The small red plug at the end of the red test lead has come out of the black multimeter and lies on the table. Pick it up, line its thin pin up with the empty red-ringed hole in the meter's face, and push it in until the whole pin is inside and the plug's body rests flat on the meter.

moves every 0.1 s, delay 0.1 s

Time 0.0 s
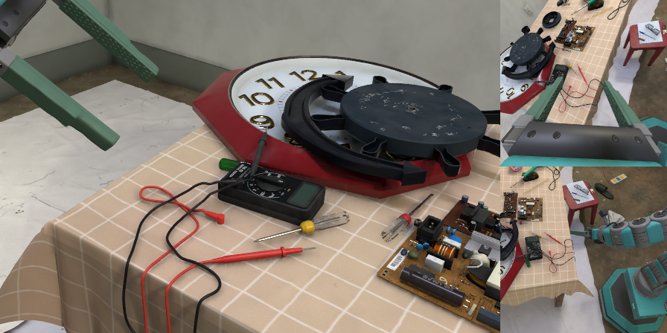C530 R478552365572569504476531408080e407485307

hold
R502502502500500501500
R506507505500500502500
R509512509501500506500
R510516513502500511500
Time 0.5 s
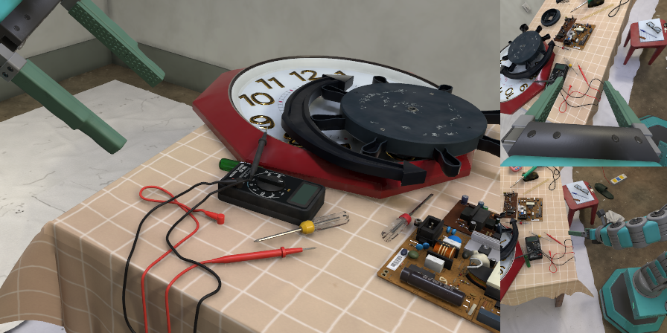C530 R480555367569572504475530408080e412486309

R511518514503500515500
R512517514503500516460
R511516514502500516460
R511515515502500516460
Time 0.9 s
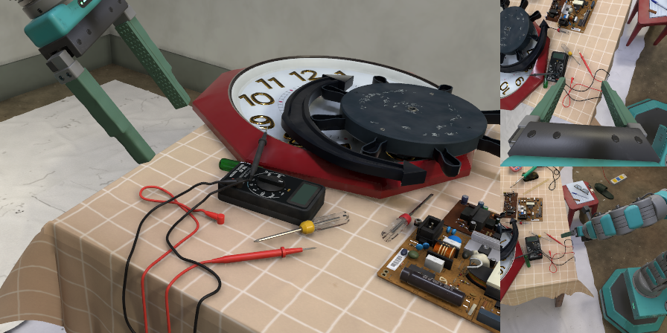C530 R484562374549587507468525409062e429490313

R511516515503500516460
R510515515503500516466
R509514514502500516500
R509514513502500516500
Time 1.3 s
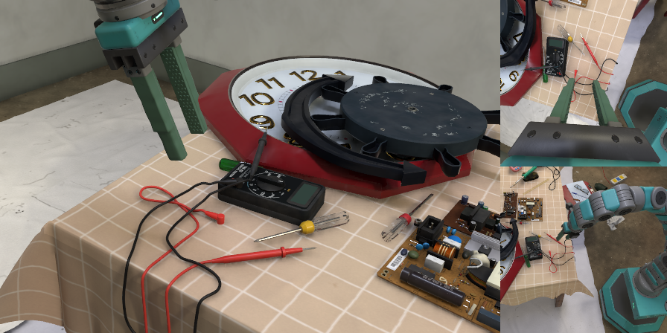C530 R489569381523597509462518409026e444497321

R508514513503500516500
R506515512502500516500
R505513511502500515500
R504513509502500513500
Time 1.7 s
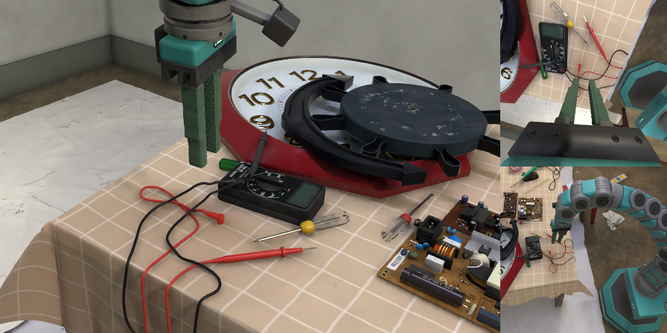C530 R492576386497599513458510410019e453505333

R503510507502500512500e510514531
R503510507501500511500e511513531
R502510505501500509500
R501510505501499508500
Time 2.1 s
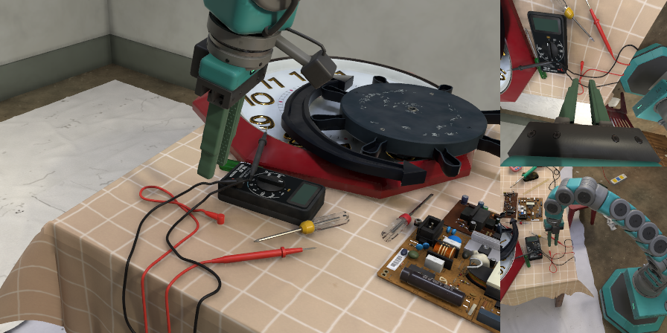C530 R493581389479597515456505410019e458512346

R500509504501499506500e511513516
R501512503500500503500e509508505
R501510500500500502500e507505499
R500507500e505502497
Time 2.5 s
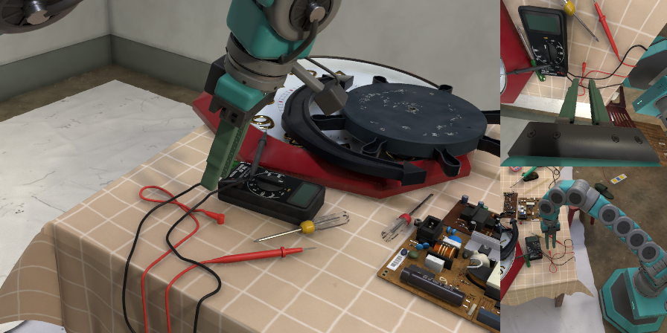C530 R494586391473595516457502410019e461515350

hold
R500500500
hold
hold
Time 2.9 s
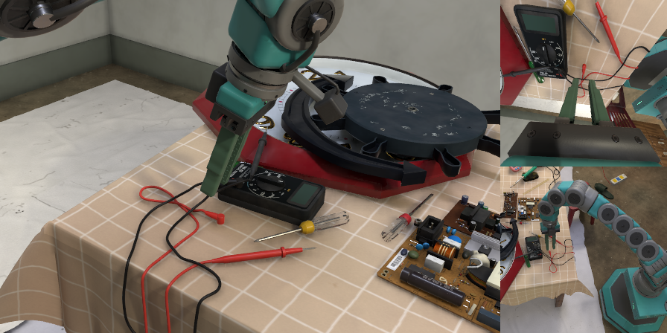C530 R494587391472595515457502410019e462516349

hold
hold
hold
R499498499
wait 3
R501504500500501500500
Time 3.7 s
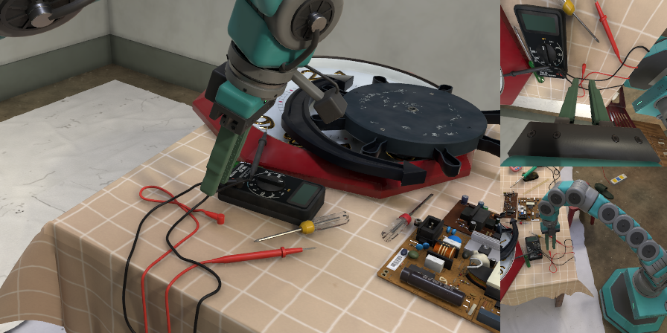C530 R494587390472595515457502410019e462516348

R501510500e505503497
R500515500499501501500e508503496
R499517500499502502500e509504496
R500516500e507505496
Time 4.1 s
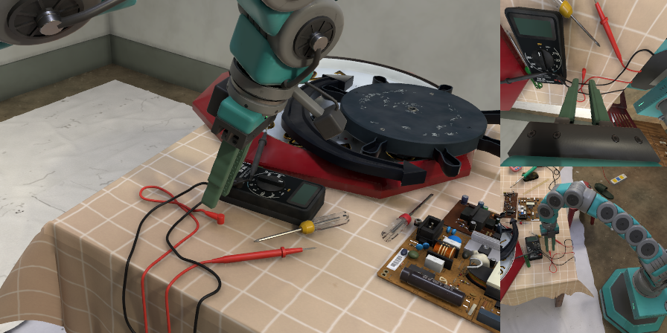C530 R494594391471595515455500411019e465517347

R500512499e505504496
R499508499e503503497
R500504500e502502499
R500502500e502501500
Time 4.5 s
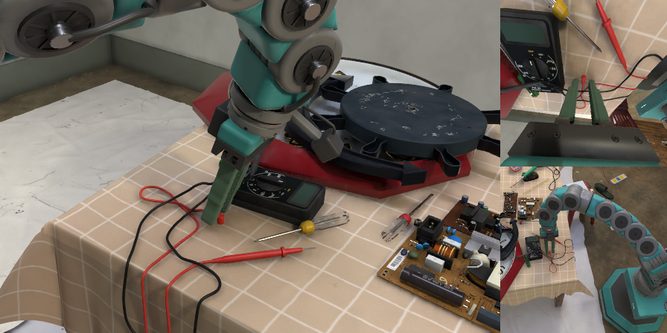C530 R494598391471595515454500411019e466518346

hold
R500499499
hold
hold
hold
